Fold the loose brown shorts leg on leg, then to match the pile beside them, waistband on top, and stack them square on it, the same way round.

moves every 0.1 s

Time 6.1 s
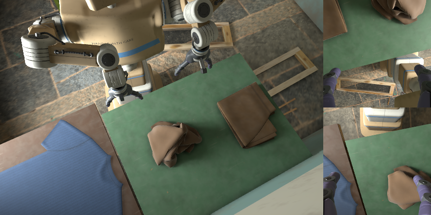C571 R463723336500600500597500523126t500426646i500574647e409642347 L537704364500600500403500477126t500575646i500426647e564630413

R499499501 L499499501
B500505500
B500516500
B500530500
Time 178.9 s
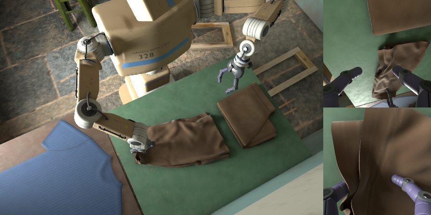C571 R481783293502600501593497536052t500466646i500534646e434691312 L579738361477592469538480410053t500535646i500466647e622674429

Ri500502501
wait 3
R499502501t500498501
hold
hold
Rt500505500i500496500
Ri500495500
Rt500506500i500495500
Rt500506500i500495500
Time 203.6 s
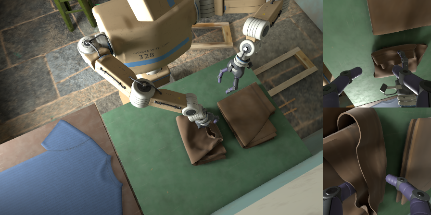C571 R568775323547588502583455533030t500477646i500523646e482697335 L579738361477592469538480410053t500535646i500466647e622673429

R499494501500500499500
R502490502501500497500e499495499
R504487503502500496500
R505486504502499495500
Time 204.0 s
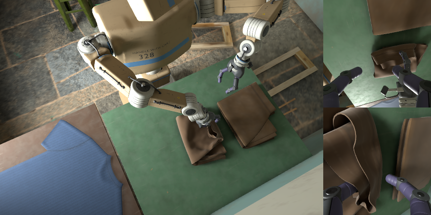C571 R570771324550587504581452532030t500477646i500523646e482695334 L579738361477592469538480410053t500535646i500466647e622673429

R507487504503499494500
R509488504503499493500
R510491505503500493500
R511492506503500491500
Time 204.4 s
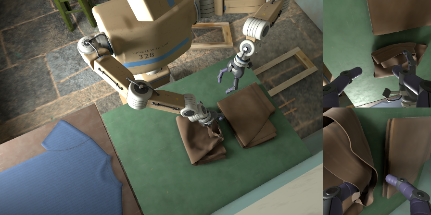C571 R574767325557582507577444532030t500477646i500523646e480696333 L579738361477592469538480410053t500535646i500466647e622673429

R512493506502500490500
R512494506502499489500
R513497507503499489500
R513499506503500489500
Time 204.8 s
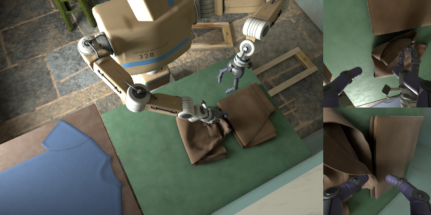C571 R581765328569571511566431529030t500477646i500523646e478700331 L579738361477592469538480410053t500535646i500466647e622673429

R512501505503500489500
R511503506503500489500
R510503505502500490500
R507502504501500493500
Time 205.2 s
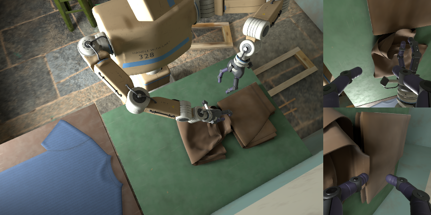C571 R587766330579559514555421526030t500477646i500523646e477708331 L579738361477592469538480410053t500535646i500466647e622673429

R503501503501499496500
R500500502
R499499501500500499500
hold
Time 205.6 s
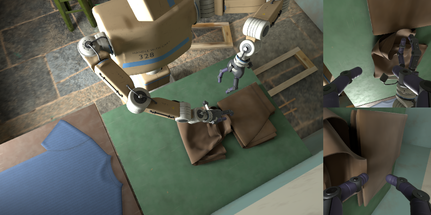C571 R588767331581556515552419526030t500477646i500523646e478710332 L579738361477592469538480410053t500535646i500466647e622673429

hold
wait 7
R498495501
R497492501
R497487501
